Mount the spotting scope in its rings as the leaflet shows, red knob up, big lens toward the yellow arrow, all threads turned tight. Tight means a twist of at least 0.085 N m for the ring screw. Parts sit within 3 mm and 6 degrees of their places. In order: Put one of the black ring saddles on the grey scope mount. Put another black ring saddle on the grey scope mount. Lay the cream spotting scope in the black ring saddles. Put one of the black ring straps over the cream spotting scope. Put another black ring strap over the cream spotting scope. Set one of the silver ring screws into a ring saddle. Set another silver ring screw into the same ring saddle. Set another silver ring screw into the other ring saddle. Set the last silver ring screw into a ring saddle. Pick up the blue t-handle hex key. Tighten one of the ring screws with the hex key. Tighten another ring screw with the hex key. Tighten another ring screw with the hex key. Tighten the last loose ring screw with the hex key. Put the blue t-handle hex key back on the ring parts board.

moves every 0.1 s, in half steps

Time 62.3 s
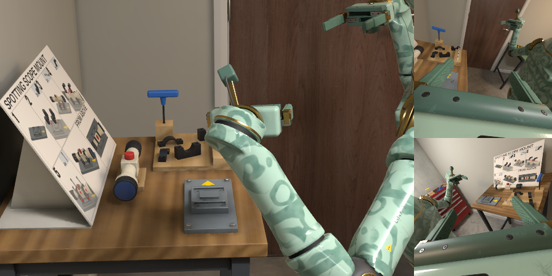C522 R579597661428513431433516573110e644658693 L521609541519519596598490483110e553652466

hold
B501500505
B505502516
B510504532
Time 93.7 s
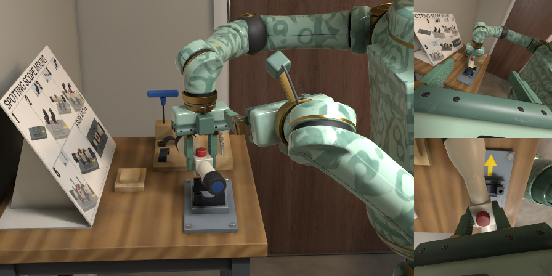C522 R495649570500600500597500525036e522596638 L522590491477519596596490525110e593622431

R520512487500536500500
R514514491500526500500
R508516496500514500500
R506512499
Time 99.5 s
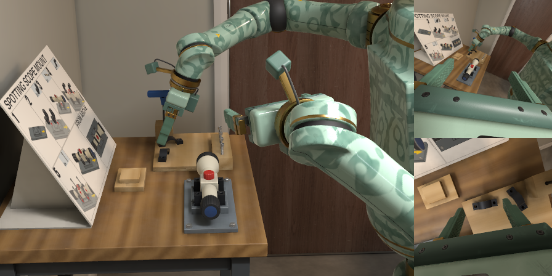C522 R471654626464593503509500600076e541592676 L522590491477519595596490525110e593622431

hold
R502506501
R502516501
R500528503
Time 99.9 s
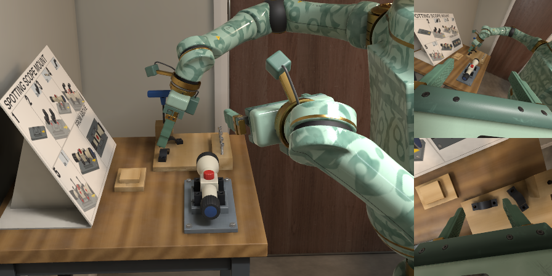C522 R471657627464593503509500600076e541592676 L522590491477519595596490525110e593622431

R500538500
R500540500
R502536501500502500500
R502522501
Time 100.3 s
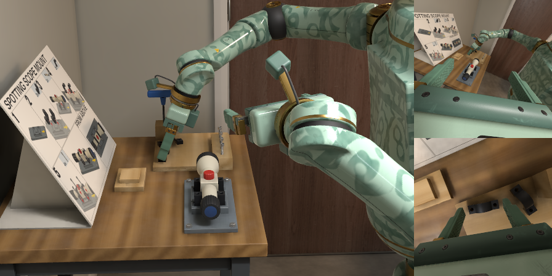C522 R471665627464593503510500600076e540596675 L522590491477519595596490525110e593622431

R502510501
R500502500
hold
hold
R500500500500500500460
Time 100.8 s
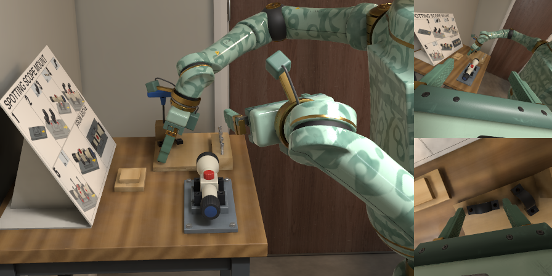C522 R470665627464593503510500600076e540597675 L522590491477519595596490525110e593622431

R501500498500500500460
R503498500500500500460
R502498501500500500490
R500498500500500500490
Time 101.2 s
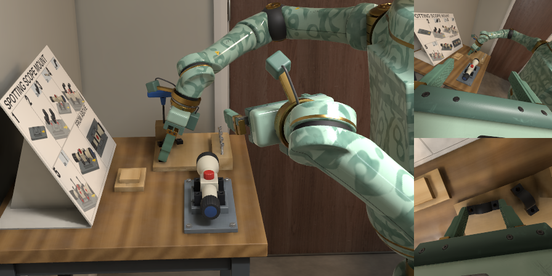C522 R471665627464593503510500600061e540597675 L522590491477519595596490525110e593622431

R500500500500500500490
hold
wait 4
R502490501
R501478498
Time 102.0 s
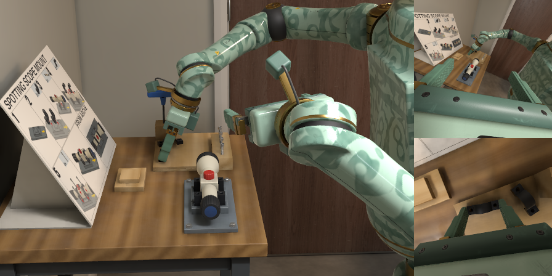C522 R471665627464593503510500600061e540597675 L522590491477519595596490525110e593622431

R504462495500496500500
R506448489501492498500
R511436476504482495500
R517432460503472492500
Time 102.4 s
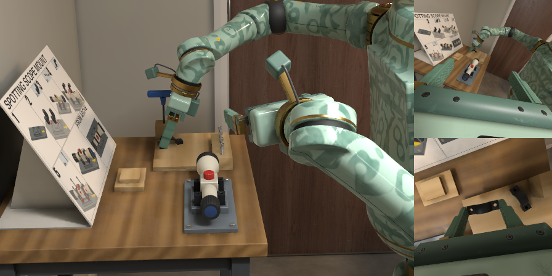C522 R472655624465594502503499600061e540592675 L522590491477519595596490525110e593622431

R523434445504462491500
R528442436504454491500
R529448430503448490500
R531454428502448491500
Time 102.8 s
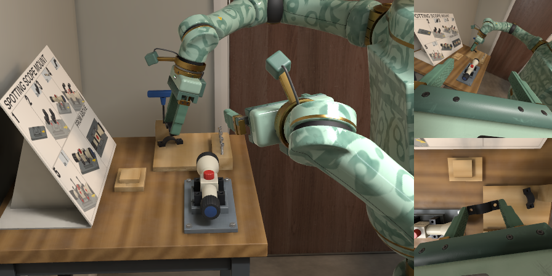C522 R477642611472596494471497596061e537585671 L522590491477519596596490525110e593622431

R531462428500448493500
R531472428499446492500
R531484428498446493500
R528494429497448498500
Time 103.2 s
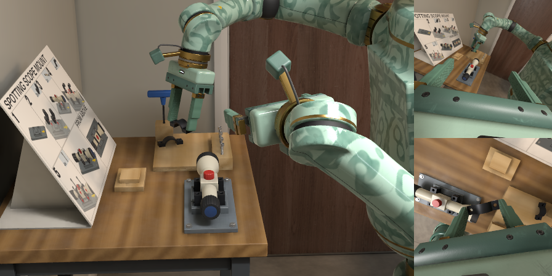C522 R484636596481597485436499577061e533581665 L522590491477519596596490525110e593622431

R531506428496448499500
R531516428494446498500
R531524428493446500500
R531528428492448501500
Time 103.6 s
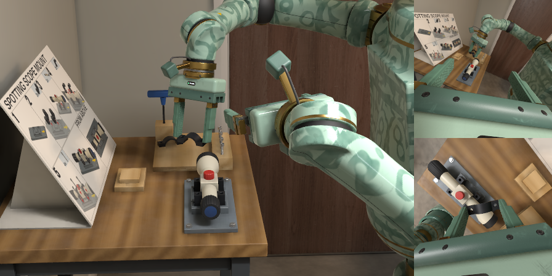C522 R490639580489596476411502546061e529584658 L522590491477519595596490525110e593622431

R531528428490448503500
R529524430490450503500
R525524439490456503500
R522526449490462503500
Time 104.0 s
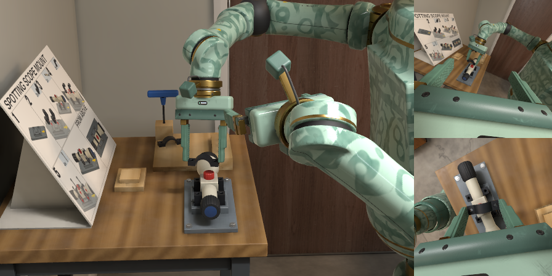C522 R496645566498595468401502511061e525589650 L522590491477519595596490525110e593622431

R516528465492472504500
R511528478495484504500
R506524489497492500500
R502518497
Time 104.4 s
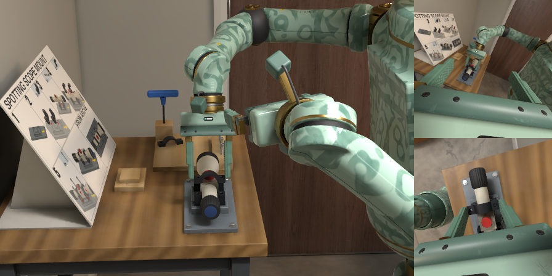C522 R498651560501593464400500496061e524593647 L522590491477519595596490525110e593622431

hold
R502502501
hold
hold
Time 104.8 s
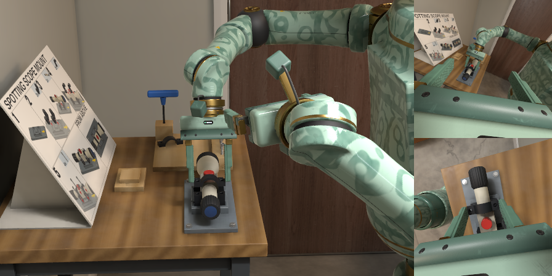C522 R498652560502593464400500496061e524594647 L522590491477519595596490525110e593622431

R500504500
R500510500
R501518498
R501520498501502498500
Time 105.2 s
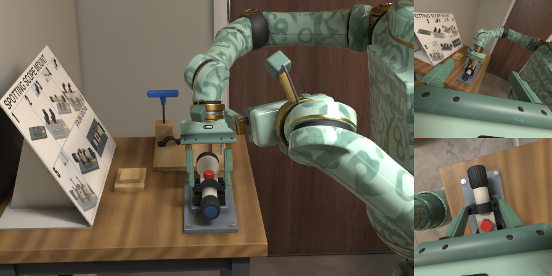C522 R498655560502593464400501496061e524595647 L522590491477519595596490525110e593622431

R500514500
R500508500
R502504501
hold
hold
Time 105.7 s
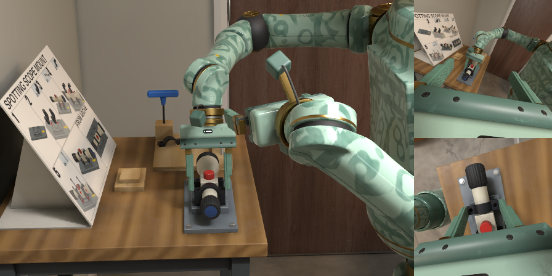C522 R498657560502593464400501497061e524597646 L522590491477519596596490525110e593622431

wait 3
R502502501
hold
hold
R502502501500500500510
hold
R502500501
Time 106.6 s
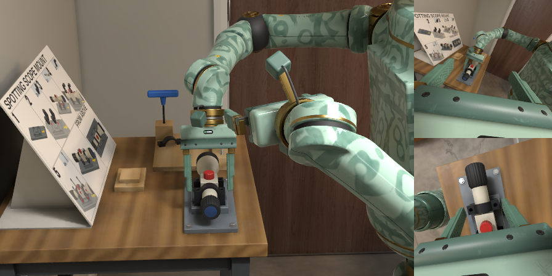C522 R498657560502593464400500497071e524597647 L522590491477519596596490525110e593622431

hold
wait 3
R500490500
R500480503501502498500
R498468509502508497500
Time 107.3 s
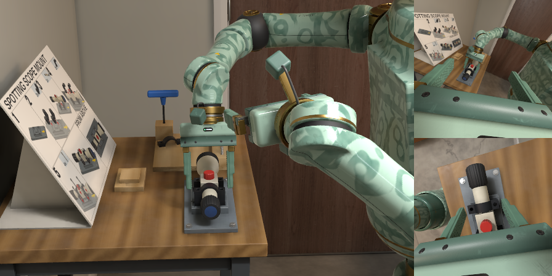C522 R498655560502593464400501498071e524596647 L522590491477519596596490525110e593622431

R496460519505516496500
R491456533508528493500
R488456543511538488500
R486460552512546487500
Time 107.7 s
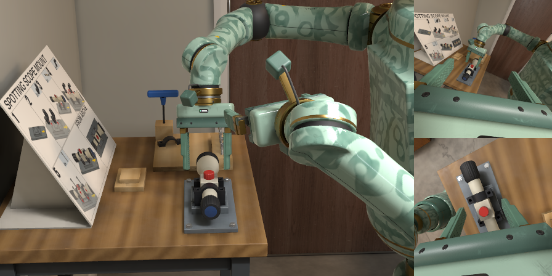C522 R497646566501595469402506517071e525590650 L522590491477519596596490525110e593622431

R484466558514552488500
R483468560516554489500
R483470560516554489503
R484472558514554491500
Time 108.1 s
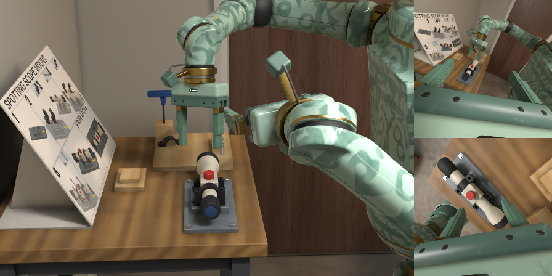C522 R493639579499598479417511554074e527583655 L522590491477519596596490525110e593622431

R484474558515554493500
R484474558514554495500
R483476560512554497500
R483482560512554497500
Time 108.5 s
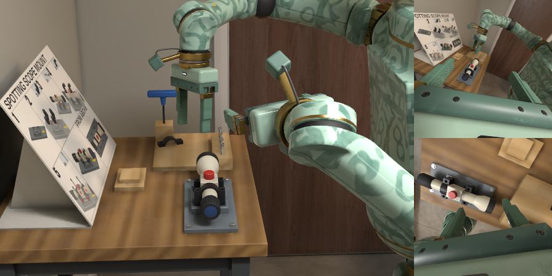C522 R489634591496599489445507583074e530579659 L522590491477519596596490525110e593622431

R483488560513556500500
R483492560512556501500
R484496558512554501500
R484500558513554502500
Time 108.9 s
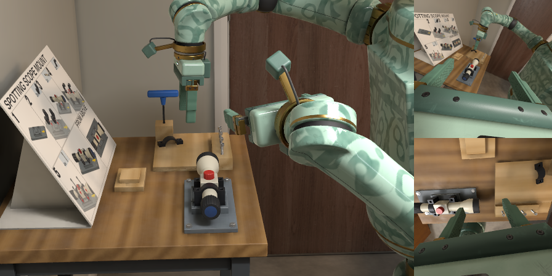C522 R486632604494600499484500599074e533576662 L522590491477519596596490525110e593622431

R484506558512554504500
R484510558511554506500
R485516561511556508500
R483520560510556510500
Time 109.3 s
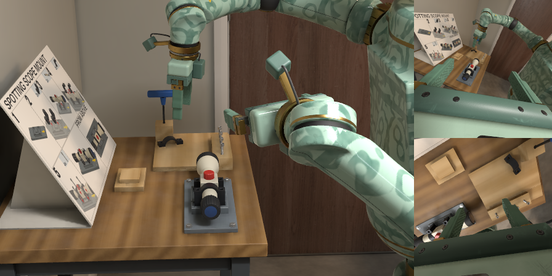C522 R482635617492599510525492597074e534577665 L522590491477519595596490525110e593622431

R484524558510554510500
R484526558512554511500
R484528558510554513500
R483532560508554516500
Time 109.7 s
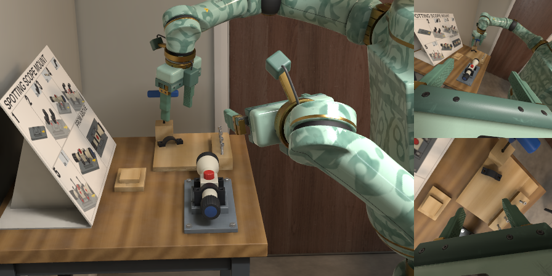C522 R478640629491597521562489578074e535580668 L522590491477519595596490525110e593622431

R483536560508552516500
R484536558510550517500e504516508
R486536552509548519500
R488534543505540516500
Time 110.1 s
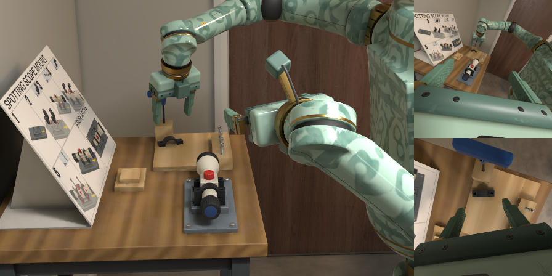C522 R475648641488595530587495549074e536584670 L522590491477519595596490525110e593622431

R492534534504530511500
R495524521504518508500
R497516510502508504500
R500506503500502503500
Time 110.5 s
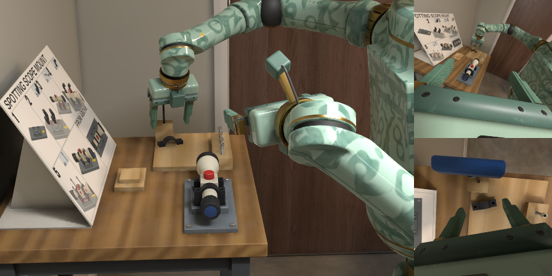C522 R473654647488593534594500534074e537588671 L522590491477519595596490525110e593622431

hold
R501500498500500500500
R500500500
hold
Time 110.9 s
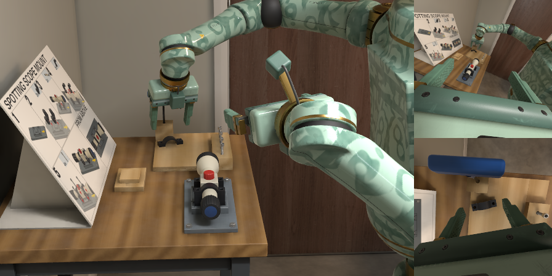C522 R473654647488593534594500534074e537588671 L522590491477519595596490525110e593622431

hold
hold
R501498498
hold
R500498500
R500498500
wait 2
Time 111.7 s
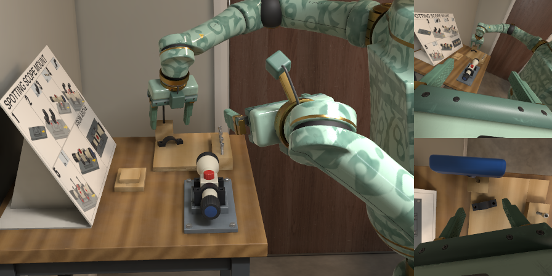C522 R473654646488593534594500534074e536588670 L522590491477519595596490525110e593622431

R500506500
R500516500
R500528500
R503538500
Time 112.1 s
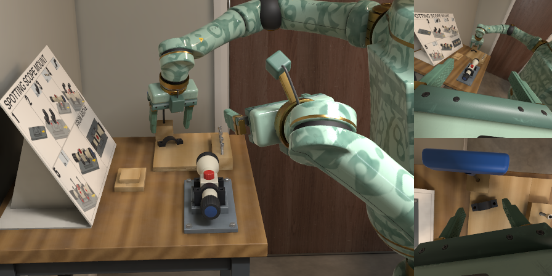C522 R473658646488593534594500534074e536590670 L522590491477519595596490525110e593622431

R503540500
R500534500
R500522500
R500512500
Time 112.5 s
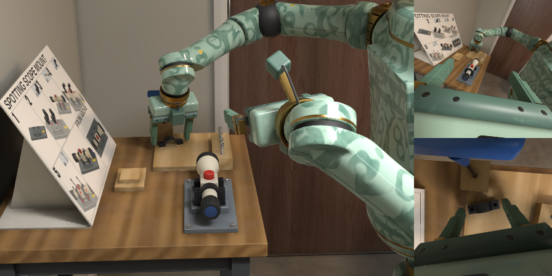C522 R473665646488593534594500534074e536594669 L522590491477519595596490525110e593622431

hold
hold
R502498501500500500460
R502498501500500500460
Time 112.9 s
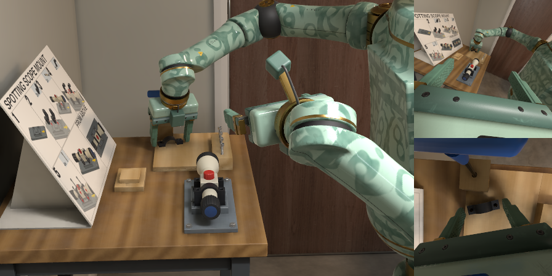C522 R473665646488593534594500534069e536594669 L522590491477519595596490525110e593622431

R503498500500500500460
R501500498500500500490
R500500500500500500490
R500498500500500500490
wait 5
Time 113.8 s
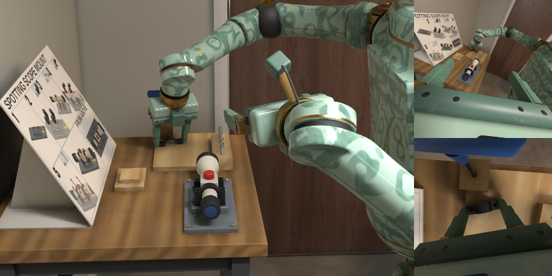C522 R473665646488593534594500534061e536594669 L522590491477519595596490525110e593622431

R502490501
R500478500
R502464497498496499500
R506458492498492496500
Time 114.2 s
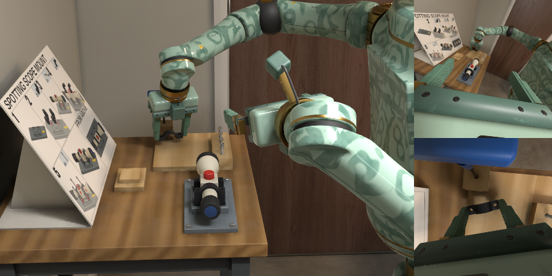C522 R473660646487593534593500536061e536592670 L522590491477519596596490525110e593622431

R507456483498482493500
R510464473497470488500
R512476464493460485500
R515486456493452482500
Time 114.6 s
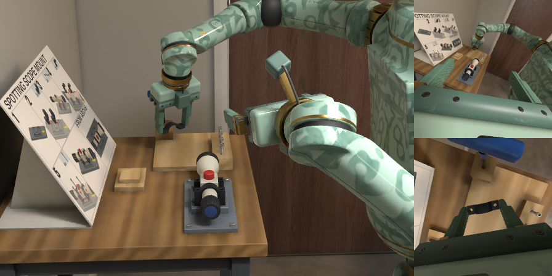C522 R475654640489595528582493557061e536587670 L522590491477519596596490525110e593622431

R517492453492448484500
R517492453492446484500
R517492453491446486500
R517494453490446487500
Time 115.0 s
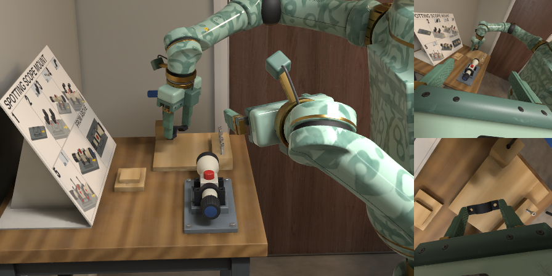C522 R479652629490598518552490585061e536586669 L522590491477519596596490525110e593622431

R517494453490446487500
R517494453490446490500
R518494451489446492500
R520494453489444492500
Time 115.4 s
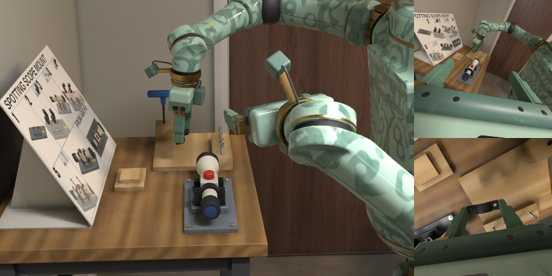C522 R483651619492599507513494599061e535585668 L522590491477519596596490525110e593622431

R517492453489444494500
R517492453490444497500
R517492453490446497500
R517492453490446497500
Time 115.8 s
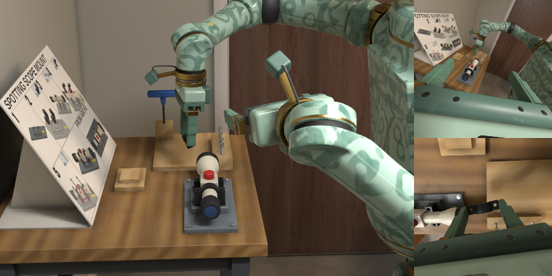C522 R486649609494600497472501596061e534585667 L522590491477519595596490525110e593622431

R517494453488446499500
R517494453487444500500
R517492453488444503500
R517492453486446505500
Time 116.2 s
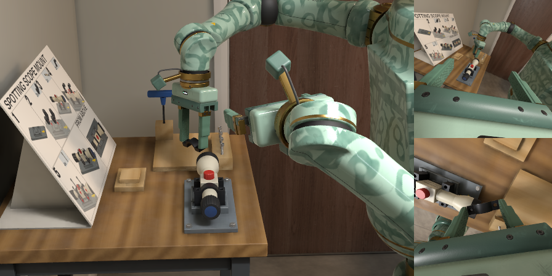C522 R490648599496599487436508576061e533585665 L522590491477519595596490525110e593622431

R518492451485446507500
R517490453487446508500
R517492453487446508500
R517492453486446509500
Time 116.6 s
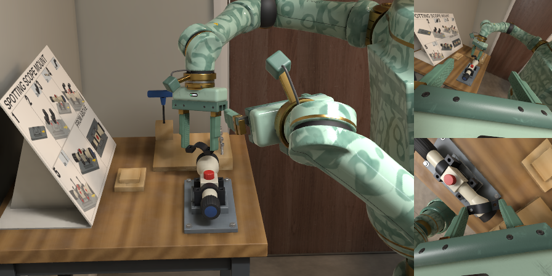C522 R493647589499597476410509544061e532586664 L522590491477519595596490525110e593622431

R517492453486446512500
R519492454486448512500e494500491
R515500459486454512500
R513508465489460512500
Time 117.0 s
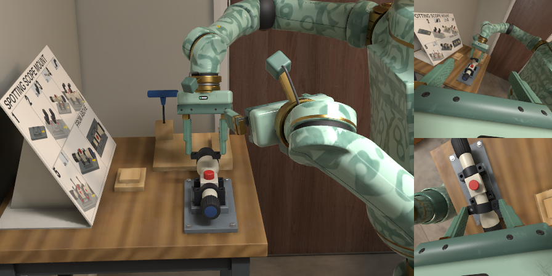C522 R497646579500594467400503508061e531587662 L522590491477519596596490525110e593622431

R511518476491472508500
R507522483494484505500
R503522492498492503500
R501518498
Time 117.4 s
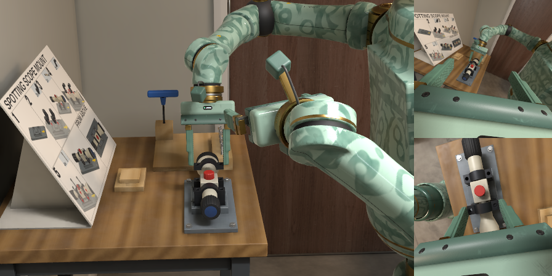C522 R498651576501593464400499496061e530591660 L522590491477519595596490525110e593622431

hold
R502502501
hold
hold
R500506500
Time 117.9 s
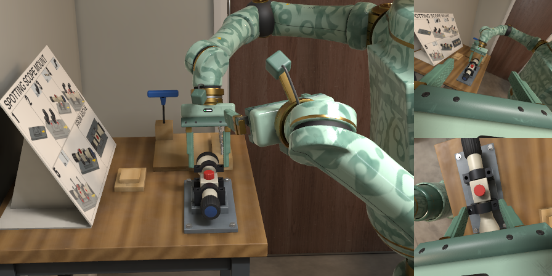C522 R498652576501593464400499496061e530591660 L522590491477519595596490525110e593622431

R500512500498500499500
R500518500
R500520500
R500516500
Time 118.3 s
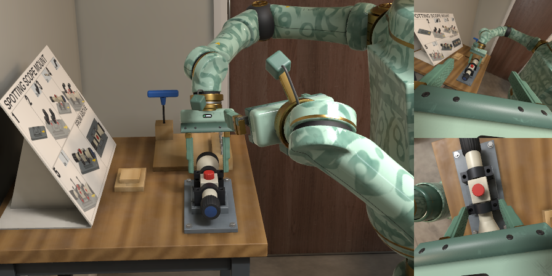C522 R498655576501593463400500496061e530594660 L522590491477519595596490525110e593622431

R500510500
hold
hold
hold
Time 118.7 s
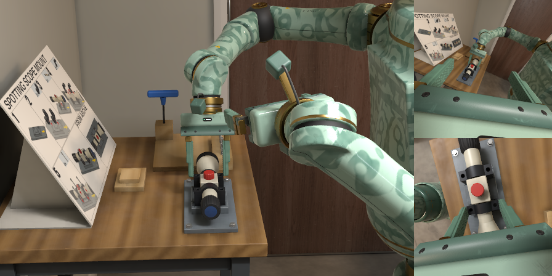C522 R498657576501593463400500496061e530594660 L522590491477519595596490525110e593622431

R502500501500500500510
hold
hold
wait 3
R502490501
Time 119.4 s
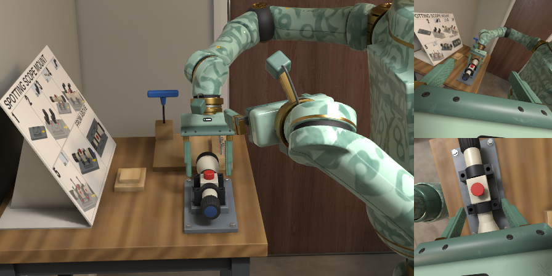C522 R498657576501593463400500496071e530594660 L522590491477519595596490525110e593622431

R501480506501500498495
R503466520506498499500
R507458538509498502479
R514456562515496503500
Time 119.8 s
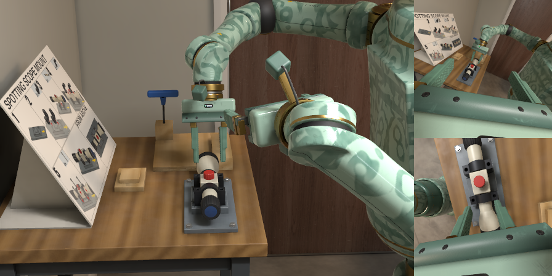C522 R499649582501595467400499495045e531590663 L522590491477519596596490525110e593622431

R517458582520494503481
R518472597524494501500
R519490606527494500500
R519508606527492500500
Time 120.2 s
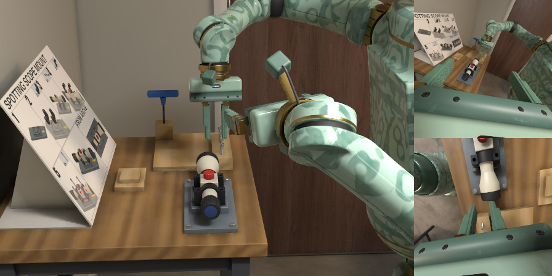C522 R502645603500599484400499490026e538582672 L522590491477519596596490525110e593622431

R518518600526492502500
R515526583522494501500
R514528562517496500500
R507524538513498500500
